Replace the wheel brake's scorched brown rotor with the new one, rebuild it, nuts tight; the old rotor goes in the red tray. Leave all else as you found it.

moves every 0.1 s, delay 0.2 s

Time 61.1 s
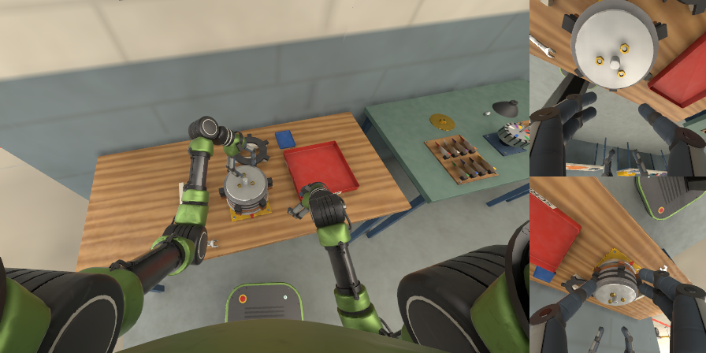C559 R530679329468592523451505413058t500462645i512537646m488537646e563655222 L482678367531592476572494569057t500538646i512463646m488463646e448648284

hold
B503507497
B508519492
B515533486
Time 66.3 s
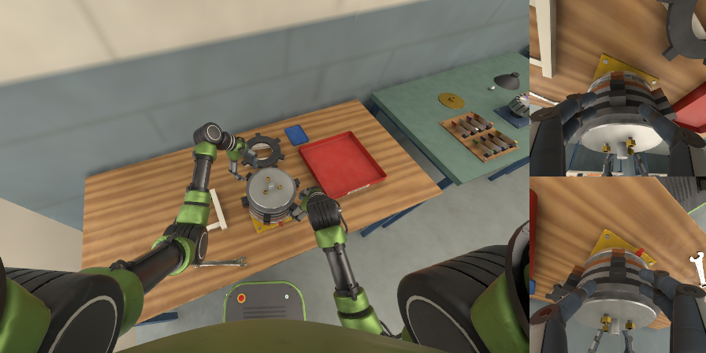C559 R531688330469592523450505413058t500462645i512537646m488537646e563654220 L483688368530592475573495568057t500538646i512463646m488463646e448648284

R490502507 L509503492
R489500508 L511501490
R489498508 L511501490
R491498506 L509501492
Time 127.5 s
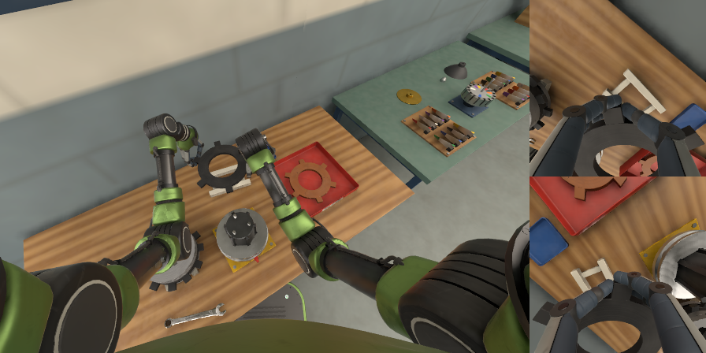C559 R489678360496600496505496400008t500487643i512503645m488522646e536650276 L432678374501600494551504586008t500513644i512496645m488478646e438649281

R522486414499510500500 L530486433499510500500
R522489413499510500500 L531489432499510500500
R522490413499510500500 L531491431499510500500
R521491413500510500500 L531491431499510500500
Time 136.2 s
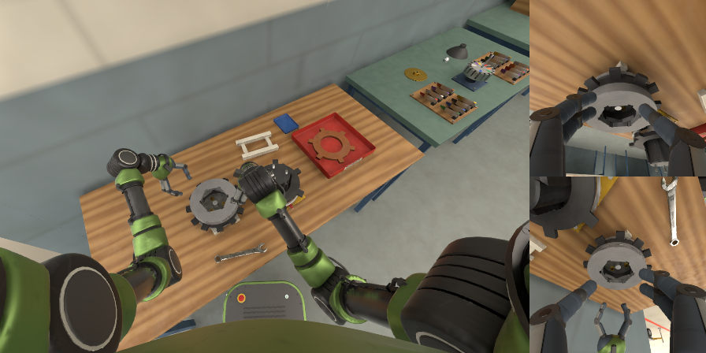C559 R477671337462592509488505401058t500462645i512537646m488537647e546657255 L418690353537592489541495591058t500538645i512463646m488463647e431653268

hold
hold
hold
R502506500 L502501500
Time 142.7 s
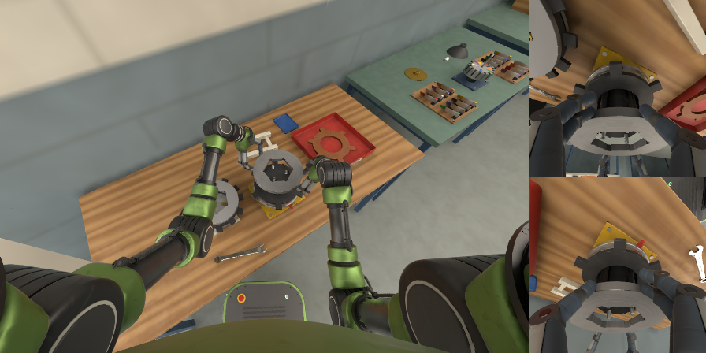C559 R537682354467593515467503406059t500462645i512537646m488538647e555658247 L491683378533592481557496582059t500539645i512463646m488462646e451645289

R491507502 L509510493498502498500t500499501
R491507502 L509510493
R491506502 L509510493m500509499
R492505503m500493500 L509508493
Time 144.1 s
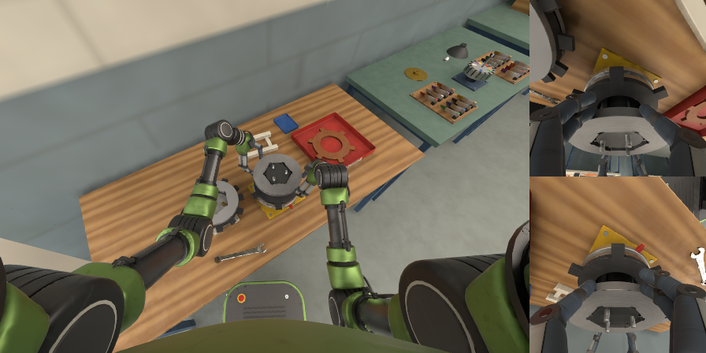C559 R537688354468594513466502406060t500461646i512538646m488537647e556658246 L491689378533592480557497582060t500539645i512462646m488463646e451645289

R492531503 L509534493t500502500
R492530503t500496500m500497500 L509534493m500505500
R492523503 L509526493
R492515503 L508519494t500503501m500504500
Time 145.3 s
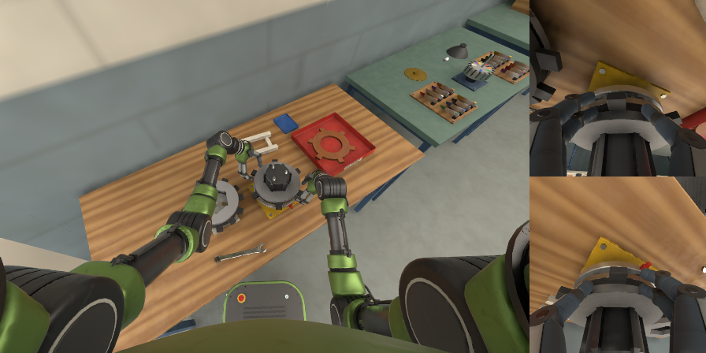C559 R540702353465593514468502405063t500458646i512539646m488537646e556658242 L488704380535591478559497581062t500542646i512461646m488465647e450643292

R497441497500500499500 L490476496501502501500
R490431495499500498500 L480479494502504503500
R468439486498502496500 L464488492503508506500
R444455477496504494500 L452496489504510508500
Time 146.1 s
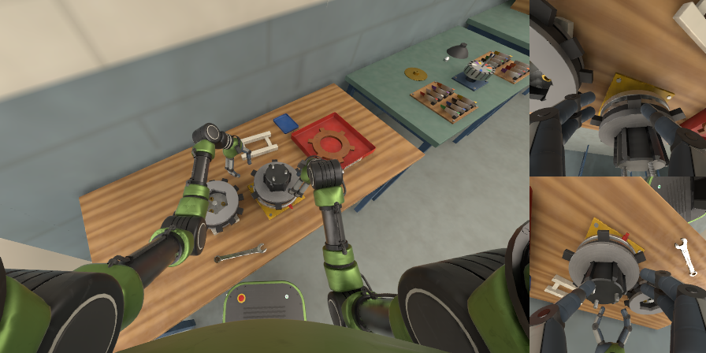C559 R524675345473596512464501407062t500460646i512539646m488539647e555658248 L471696377524595480568499573063t500541646i512461646m488461646e445646288

R413516464493506490500 L435505484508514510500
R413517464493506491500 L435505484508514509500
R416525465493506491500 L438505485508513509500
R422533467493505492500 L442504486507512508500
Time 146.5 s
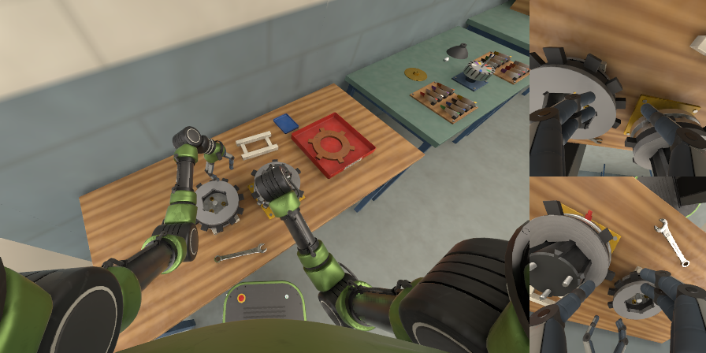C559 R497679335485599506458499409062t500460646i512539646m488539647e547657255 L450698372512598485578500562063t500541646i512461646m488461646e440648283

R440545474495504494500 L451504487506511507500
R461551482496502496500 L460504490505509505500
R481546490 L474506493504506504500
R493535495 L486507495
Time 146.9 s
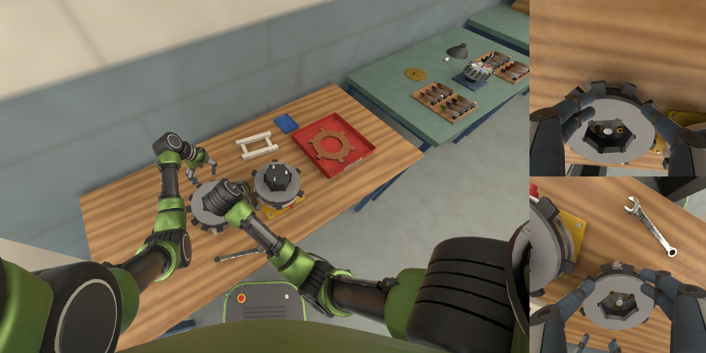C559 R472692325495600500452498412062t500460646i512539646m488539647e536654260 L431699368501600493586502550063t500541646i512461646m488461646e437650279

R499520498500500501500 L495506497
R501510499
hold
hold
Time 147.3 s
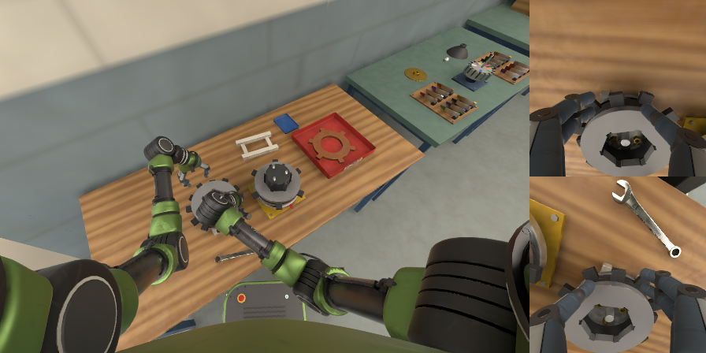C559 R470701324495600499452497412062t500460646i512539646m488539647e535654260 L427702367499600495588503548063t500541646i512461646m488461646e435650278

hold
hold
R501504499t500505500i500495501m500495500 L502504499t500495499i500505500m500505500
R501510499 L502510499500501500500
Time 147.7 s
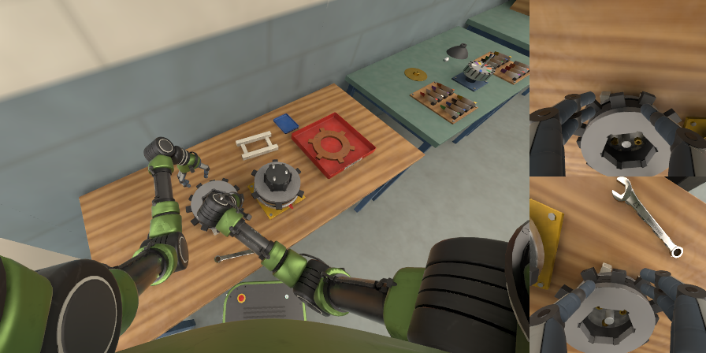C559 R470702324495600499452497412062t500460646i512539646m488539647e535654260 L427702367499600495588503548063t500541646i512461646m488461646e436650278

R500521500t500505500i500495500m500495500 L503521498t500495500i500505500m500505500
R499528501t500505500i500495500m500495500 L503528497t500495500i500505500m500505500
R498528502t500505500i500495500m500495500 L504528497t500495500i500505500m500505500
R498522502t500505500i500495500m500495500 L504523496t500495500i500505500m500505500
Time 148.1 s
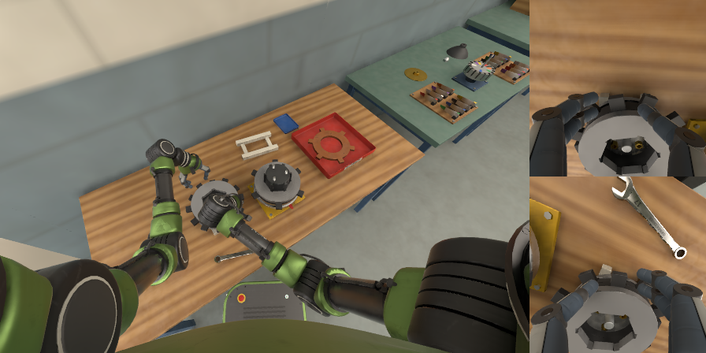C559 R470707324495600499452497412051t500465646i512533647m488534647e535654260 L427707367499600495588503547052t500535645i512466647m488467647e436650278

R499513501t500505500i500495500m500495500 L503513497t500495500i500505500m500505500
Rt500505500i500495500m500495500 Lt500495500i500505500m500505500
R501502499t500505500i500495500m500495500 Lt500495500i500505500m500505500
Rt500505500i500495500m500495500 Lt500495500i500505500m500505500
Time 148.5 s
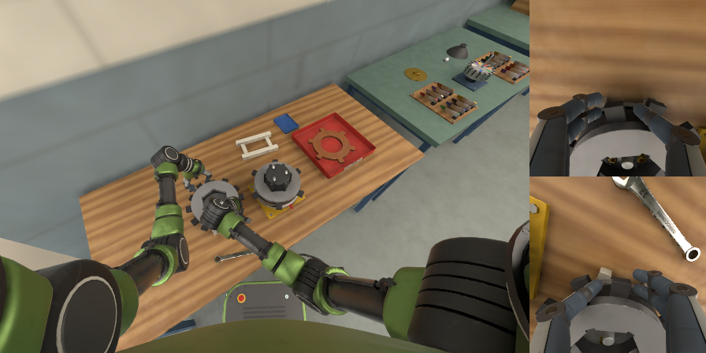C559 R469713324495600499452497412038t500472646i512527647m488527647e535654260 L428713366499600495588503547038t500528645i512473647m488473647e436650277

Rt500505500i500495500m500495500 Lt500495500i500505500m500505500
Rt500505500i500495500m500495500 Lt500495500i500505500m500505500
Rt500505500i500495500m500495500 Lt500495500i500505500m500505500
Rt500505500i500495500m500499500 L501499499t500495500i500505500m500502500
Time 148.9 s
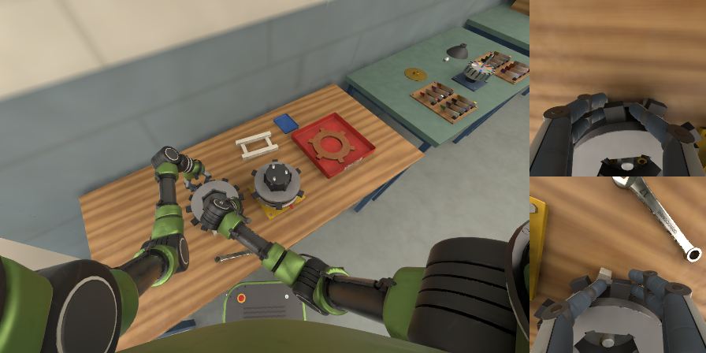C559 R469713324495600499452497412028t500477646i512522647m488523647e535654260 L428713366499600495588503547028t500523645i512478647m488478647e436650277

Rt500505500i500495500 Lt500495500i500505500m500499500
Rt500505500i500495500 Lt500495500i500505500m500499500
Rt500503500i500495500 Lt500498500i500505500
Rt500500499i500495500 Lt500501500i500505500
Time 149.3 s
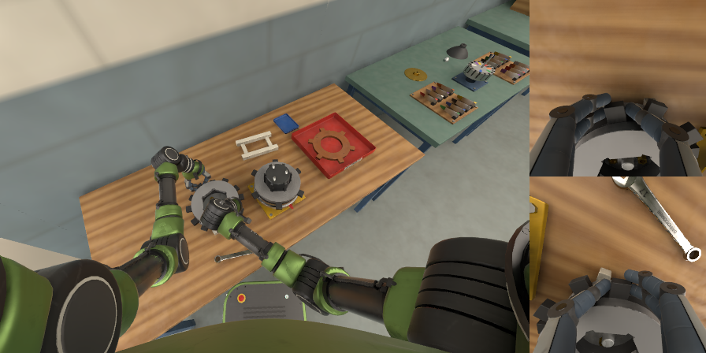C559 R469713324495600499452497412019t500483646i512515647m488522647e535654260 L428713366499600495588503547019t500517646i512484647m488478647e436650277

Rt500499500i500495500 Li500505500
Ri500495500 Li500506500
Ri500494500 Li500506500
Ri500494500 Li500506500
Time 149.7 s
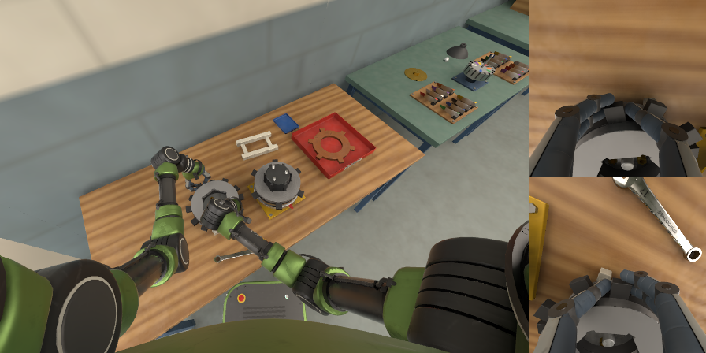C559 R469713324495600499452497412017t500482646i512511647m488522647e535654260 L428713366499600495588503547019t500519646i512488647m488478647e436650277

Rt500505498i500497498m500496499 Lt500499500m500501500
Rt500512495i500493496m500491497 Lt500489496i500509495m500509497
Rt500515494i500490495m500488496 Lt500479491i500517491m500517494
Rt500516493i500489495m500486495 Lt500473486i500522488m500522491
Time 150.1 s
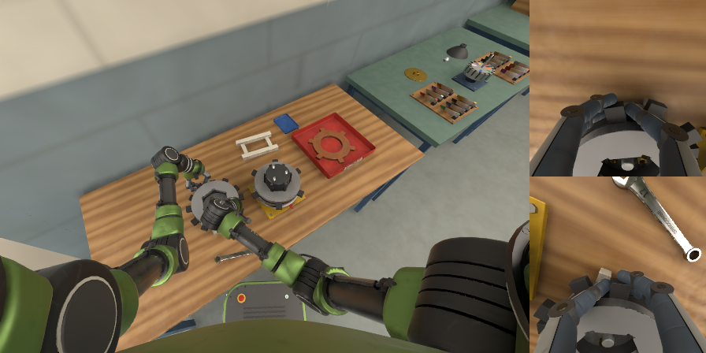C559 R469713324495600499452497412012t500485645i512506646m488521647e535654260 L428713366499600495588503547013t500516645i512493646m488479646e436650277

Rt500517492i500489494m500483494 Li500517491m500523491
Rt500519491i500489494m500481493 Li500514493
Rt500521490i500488494m500478492 Lt500477488i500512494
Rt500523488i500487494m500476491 Lm500524491
Ri500488494
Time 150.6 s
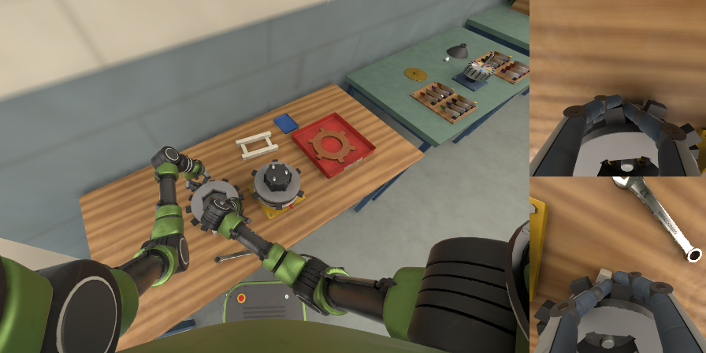C559 R470713324495600499452497412009t500486644i512503644m488521646e535654260 L428713366499600495588503547009t500514644i512497644m488479646e436650277

Rt500523488m500476490
hold
hold
R500496500500500501500 L501496499
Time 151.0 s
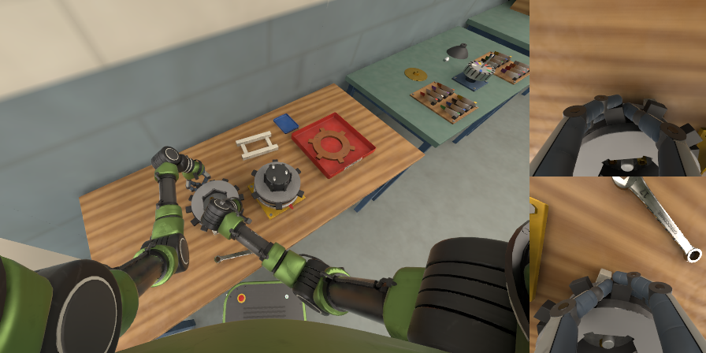C559 R470713324495600499452497412008t500486644i512502644m488521646e535654260 L428713366499600495588503547009t500514644i512497645m488479646e436650277

R500493500 L501493499499500501500
R500487500499500501500 L501487499
R500480500i500490495m500475490 L502480499
R500471500500500501500 L502471499i500511495m500525490
R500461500 L502462499
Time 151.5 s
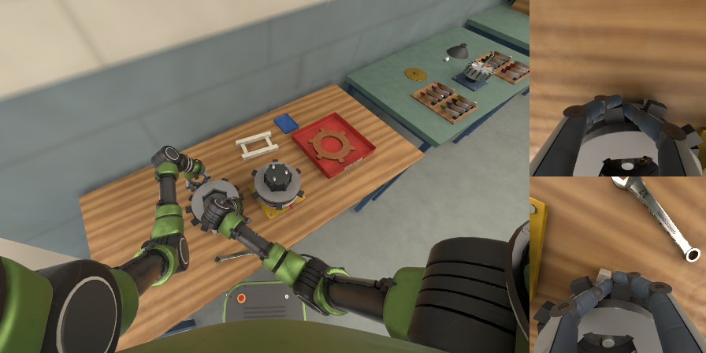C559 R470711324495600498452495412008t500487644i512502644m488522647e535654260 L428711366498600494588505547009t500514644i512497645m488479647e436650277

R500449500 L501447499
R501438500 L502437499
R507430502 L506429500500499500500
R516428506500498500500 L514429501500498500500
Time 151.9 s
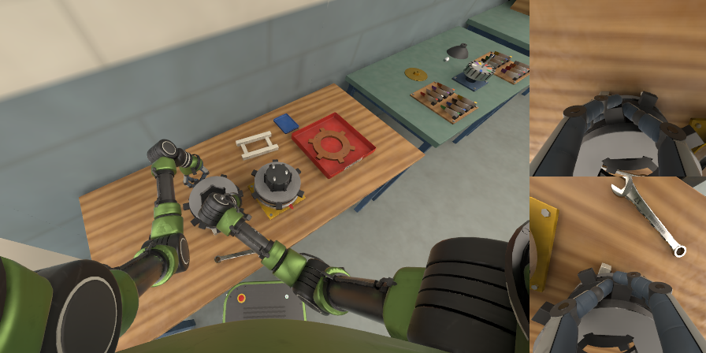C559 R470701324494600498452495412008t500487644i512502644m488522647e535654260 L428700366498600494588504547009t500514644i512497645m488479647e436650277

R534436512500496500500i500491496m500474489 L529437505500496500500m500526489
R552448519500494500500 L544449508499494500500
R567463525500492500500 L557464511499492500500
R576475529500491500500 L564477513499491500500
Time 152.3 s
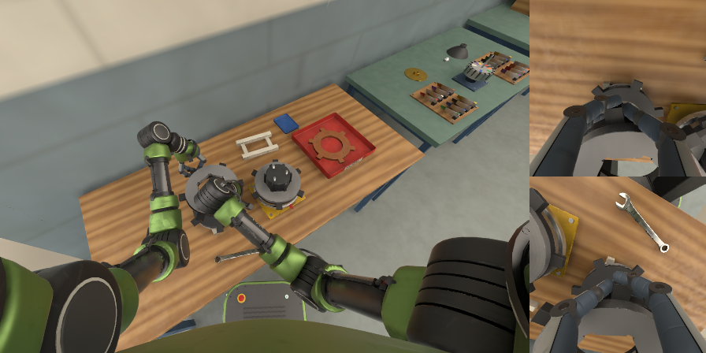C559 R478679327494600498455495411008t500487644i512502644m488522647e536654262 L435678368498600494586504550009t500514644i512497645m488479647e438648281

R580485531501490500500 L568487514500490500500i500510495m500526488
R581492531501490500500 L569493514500490500500
R581496531501490500500 L570497513500490499500
R581497531501490500500 L570499513501490499500
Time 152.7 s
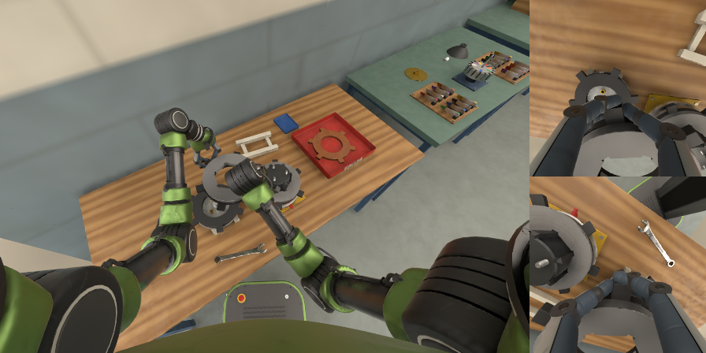C559 R498673335494600497463495407008t500487644i512502644m488522647e544656260 L451672372498600493581505558009t500514644i512497645m488479647e444647285

R580498532501490500500i500491496m500473488 L570500513501490499500
R578498531501490500500 L568500513501490500500
R570501528501491500500 L562502512500491500500i500509496
R558505523501493500500 L551506509500493500500
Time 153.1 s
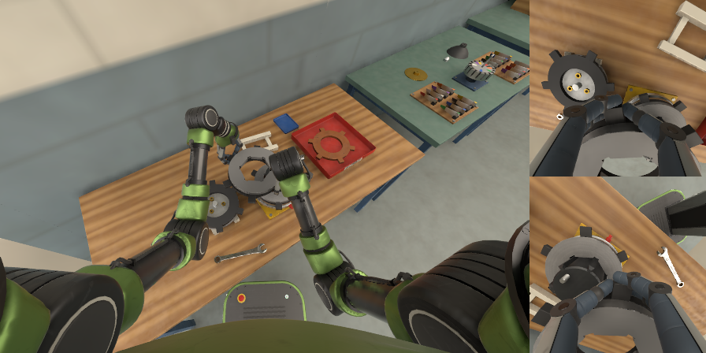C559 R523673346494600496473494404008t500487644i512502645m488522647e550657260 L473673376499600493575505566009t500514644i512497645m488479647e452645288

R537512515501495500500 L534514506
R519518507 L518520502
R506520502i500492497 L506521500501499499500
R501517499 L501519498
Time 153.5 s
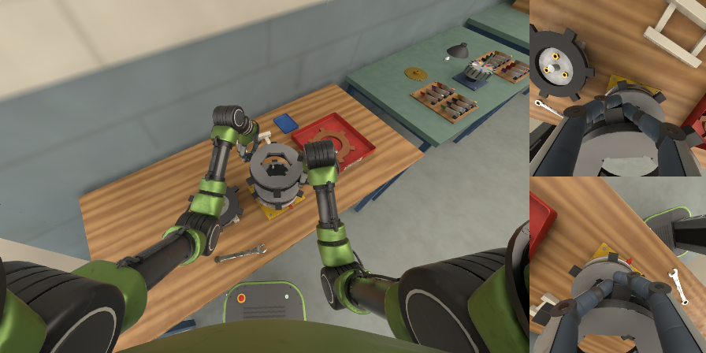C559 R540677353494600495481494402008t500487644i512502645m488522647e552657260 L488676380499600493569506572009t500514644i512497645m488479647e456643289

R499510499 L500512498
hold
R499498499501500500500 Lm500527487
Li500508497
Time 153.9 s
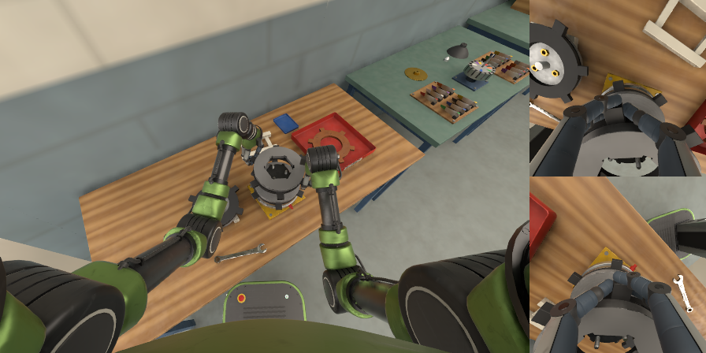C559 R541682353495600496482495402008t500487644i512502645m488522647e554657258 L489681380500600494569505572009t500514644i512497645m488479647e457644288

R499496499m500472487
hold
R498498499 L499500498
R498500499 L498502498
R497502499 L498504497
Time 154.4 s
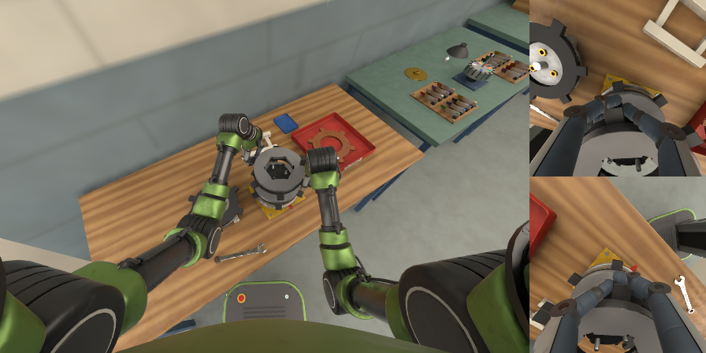C559 R541682353495600496482495402008t500487644i512502645m488522647e553657258 L488682380500600494569505572009t500514644i512497645m488479647e457644288

R497504499 L497506497
R497505499t500522489i500493497 L498507498
R497506499 L498508498
R498507499 L499508498
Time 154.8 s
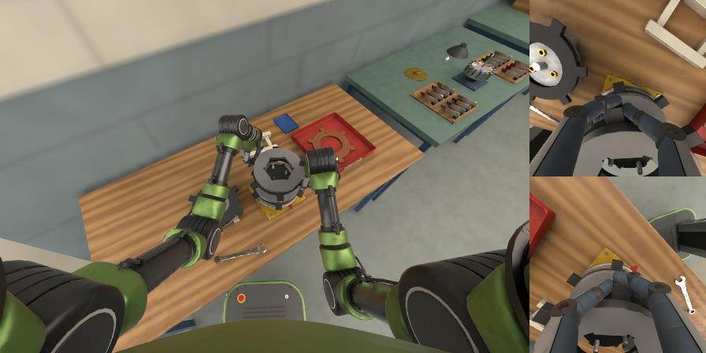C559 R540684353495600496482495402008t500487644i512502645m488522647e553657257 L488683379500600494569505572009t500514644i512497645m488479647e456645287

R499507499 L500508498
R499507499 L500508498
R499507499 L500509499
R499508499 L500510498i500507497m500528486
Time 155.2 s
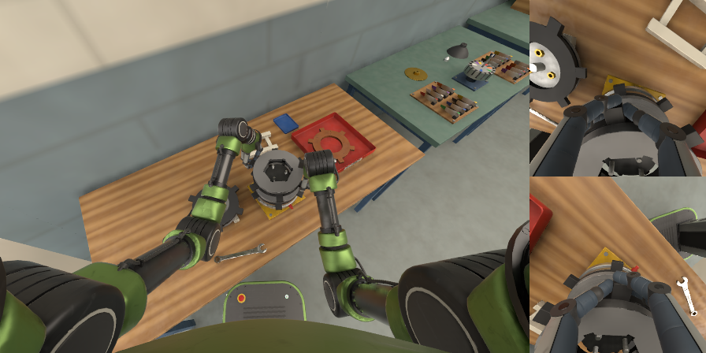C559 R540687353495600496482495402008t500487644i512502645m488522647e554657256 L488687379500600494569505572009t500514644i512497645m488479647e456645287

R498510499 L499511498
R498513498i500494498m500471486 L499516497
R498520498 L499522497
R498524497 L499527496t500480490i500507498m500530485
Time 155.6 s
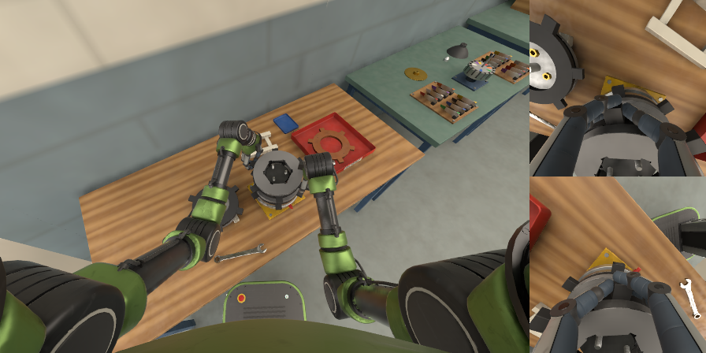C559 R540690353495600497482496402007t500488643i512502645m488523647e554657255 L488690380500600495569504572008t500513643i512497645m488478647e456646286

R498527496t500519491m500469484 L498529495
R497521496 L498523495
R497514496 L498516495
R497508497 L499511495
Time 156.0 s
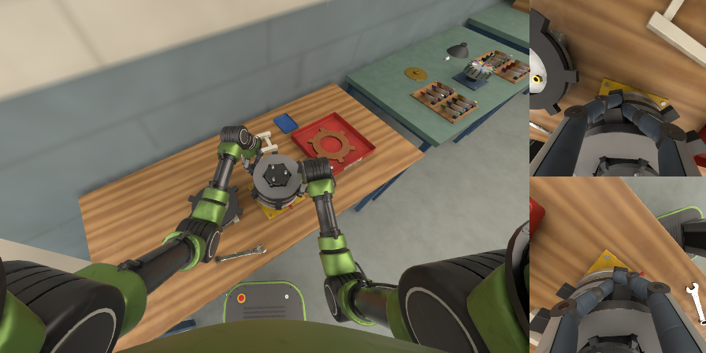C559 R540698353495600496482496402007t500487644i512502645m488522647e554657253 L488697379500600494569504572008t500513643i512497646m488479646e455646285

L499507496
R498502498 Lt500478489i500505498m500528487
Rt500522489i500496498m500472487
hold
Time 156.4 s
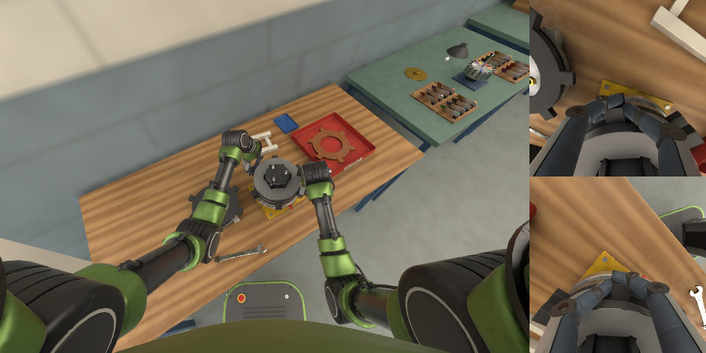C559 R540700353495600496482496402008t500487644i512501645m488521646e554657253 L488700380500600494569504572008t500514644i512498646m488480646e456646286

hold
R498501498t500511496i500498499m500485495 L499501497t500488495i500502499m500515495
R498500498t500499500i500499500m500499500 Lt500499500i500499500m500501500
R499500497t500498500i500501500m500501500 L498500497t500501500i500498500m500499500
Rt500498500i500503500m500502500 L498500498t500502500i500497500m500498500
R499499497t500497500i500505500m500503500 L498500498t500503500i500496500m500497500
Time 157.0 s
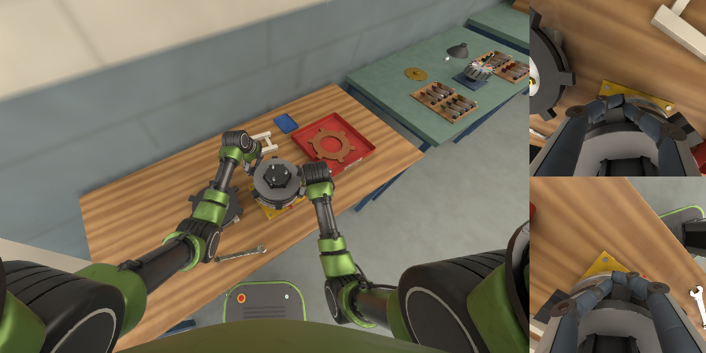C559 R540700353495600496482496402010t500485644i512502645m488523646e554657253 L488700380500600494569504572011t500516644i512497646m488478646e456646286

R500497498t500492500i500515501m500508500 L497499498t500508500i500487500m500492500
R500492498t500481500i500533500m500517500 L497496498500499500500t500519500i500470499m500484500
R500485498t500481501i500535500m500518501 L498490499t500520501i500465499m500482501
R500473499i500524500m500511501 L499481499t500513500i500477500m500489500
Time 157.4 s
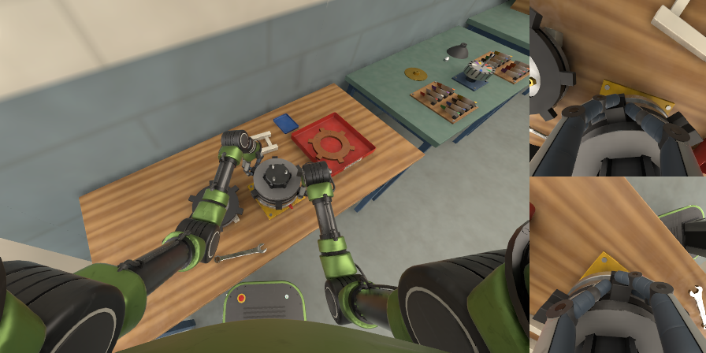C559 R540700353495600496482496402023t500479645i512510646m488528646e554658253 L487700380500600494569504572024t500522645i512489646m488473646e455646286

R499462499i500509500m500503500 L497474498t500505500i500491500m500497500
R494448498500499501500i500501501m500497500 L485478494499498498500t500501500i500499501m500503500
R484440494501499502500m500496500 L469487487498496496500
R463447489503498505500 L451499480496493494500
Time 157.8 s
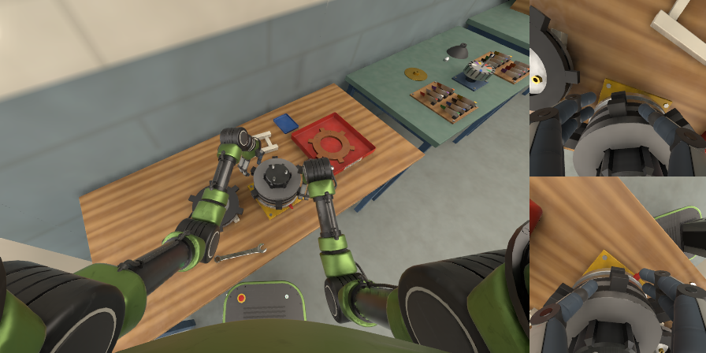C559 R540690353494600497482496402060t500462645i512538646m488540647e554657255 L486693380501600494568504573059t500538645i512462646m488461647e455646286

R441460483504498508500 L440505476496492492500
R424477479505498511500 L432510473496491491500
R417488477505498513500 L430512472496491490500
R415496476506497514500 L429513472496490490500
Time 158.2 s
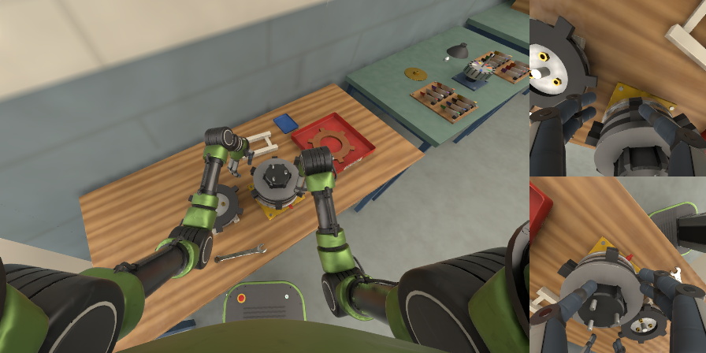C559 R525675349487599500484498401058t500462645i512537647m488538647e552657257 L470694373509599490563502578058t500538645i512463647m488463647e448650279

R415503476506497514500 L430512472496490490500
R417513477506497514500 L430512472497490490500
R421526478505498513500 L430512471497490490500
R433544481504498511500 L432513472497490490500
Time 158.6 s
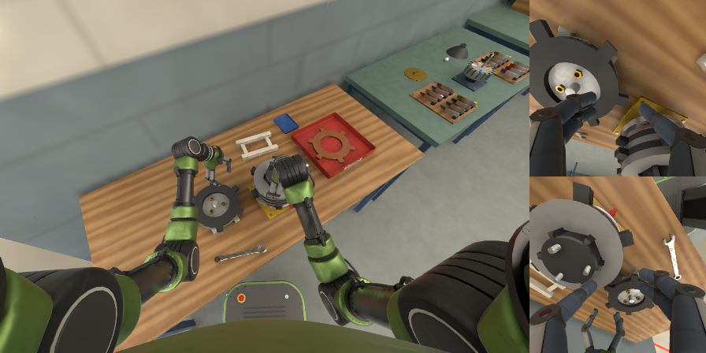C559 R501675343475597506486502401058t500462645i512537647m488538647e551657254 L450698366520597488555499584058t500538645i512463647m488463647e441653271

R447559484503498509500 L435512473498491491500
R466566489 L443511476498492492500
R482564494501499504500 L453510480499494494500
R494551497 L468510486499496496500
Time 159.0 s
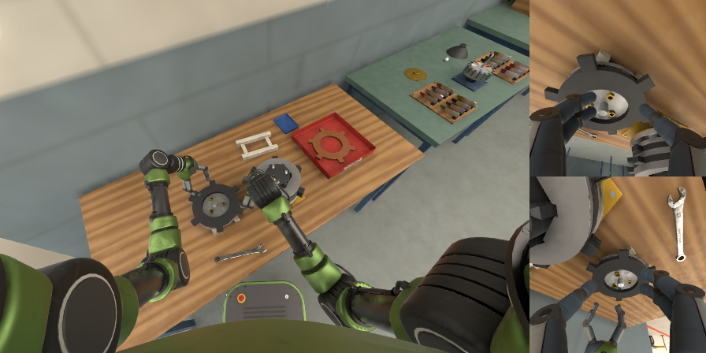C559 R480688338465593509488505401058t500462645i512537647m488538647e552658250 L429702357532594489545495589058t500538645i512463647m488463647e435654267

R500536498 L481509492499497498500
R501520499 L492506495
hold
L500501498500500500500
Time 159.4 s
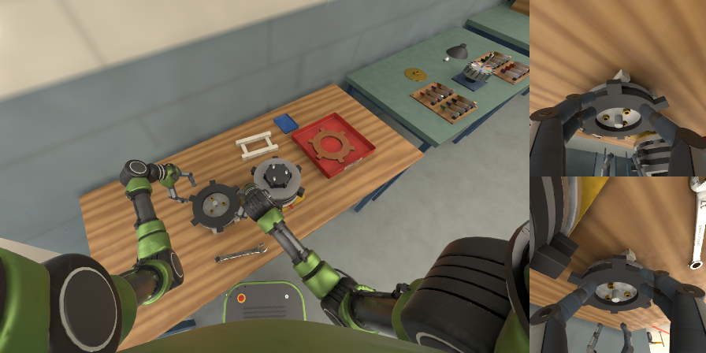C559 R477704337462592509489505401058t500462645i512537647m488538647e553658249 L419705353537592489541494591058t500538645i512463647m488463647e432653267

L500500499
R501500499
hold
hold
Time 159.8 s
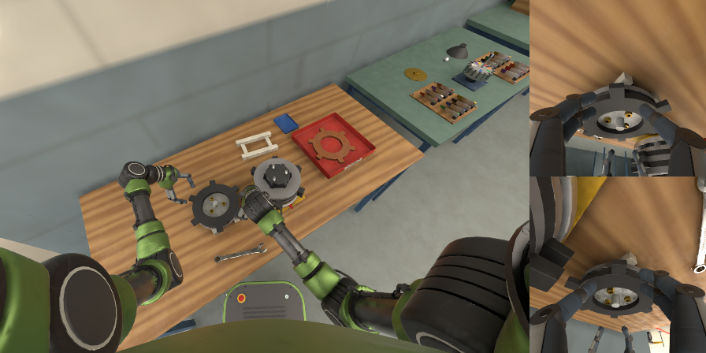C559 R477706337462592509488505401058t500462645i512537647m488538647e553658249 L418706353538592489540495591058t500538645i512463647m488463647e432653267

R501503499 L502503499
R501509499501500500500 L502508499
R501518499 L502518499
R500524498 L502525499
R500524498 L502525499
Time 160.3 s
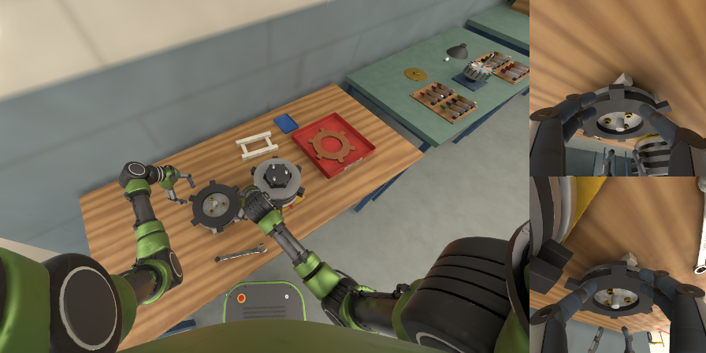C559 R477707337462592509488505401058t500462645i512537647m488538647e553658249 L418707353538592489540495591058t500538645i512463647m488463647e432653267

R500520499 L502520499
R499514500 L503514498501500501500
R497510501 L505510498
R493506501 L509506497
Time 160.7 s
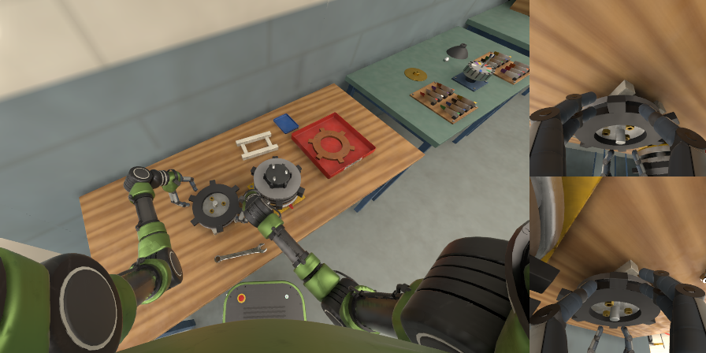C559 R477715337462592510489506401058t500462645i512537647m488538647e553658249 L419715353538592489540495591058t500538645i512463647m488463647e432653267

R489502502 L512503496
R487499503 L514501496
R487497503 L514501495
R490496503 L512501496
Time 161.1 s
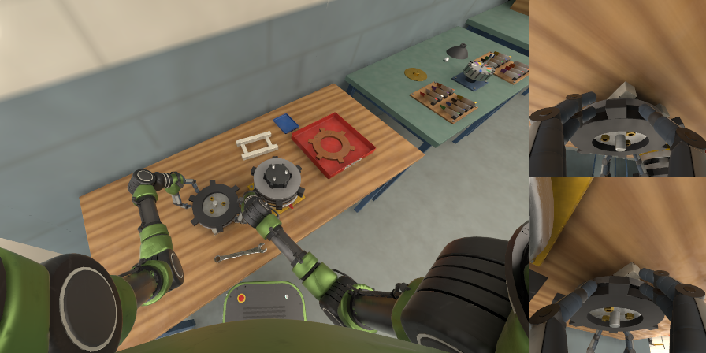C559 R474717337462592510488506401058t500462645i512537647m488538647e551658251 L422717352537592489540494591058t500538645i512463647m488463647e433654266

R491495502 L511501496
R491492502m500499500 L511498496
R491488501501499502500 L510494495t500502501m500502500
R491479501t500497501 L510485495m500503500
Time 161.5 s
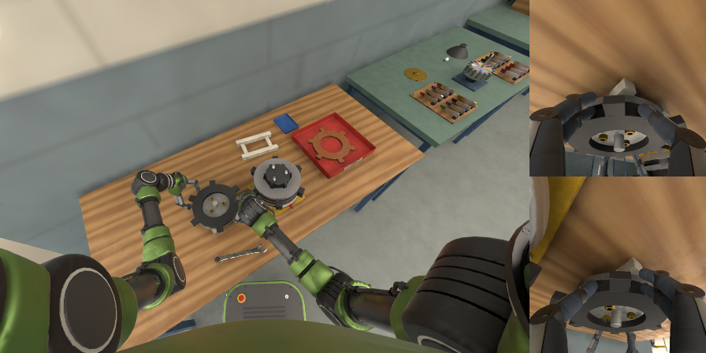C559 R473717338464593510487506401057t500464645i512537647m488539647e550657252 L423717352536593490539494592057t500536645i512463647m488461647e434654264

R491471501m500497500 L510476495t500503501m500504500
R491462502t500496501 L509468495t500504501
R491456502m500496500 L509461495m500505500
R491447502t500495501m500496499 L509452495m500505500
